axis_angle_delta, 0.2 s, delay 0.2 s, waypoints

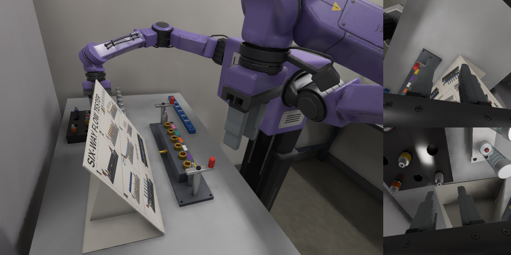R 602 -225 108, 1 30 -95, -100 8 1, 36. L 400 331 330, 0 0 -100, 95 31 0, 41. Base. Camera 631 573 534, -40 -75 -53, -90 42 10

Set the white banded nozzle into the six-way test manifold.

right position: 0.9 0.0 -1.3; rotation: -0.35 -0.87 -0.33 0.7
left position: 0.0 0.0 0.0
base: 0.0 0.0 -0.1
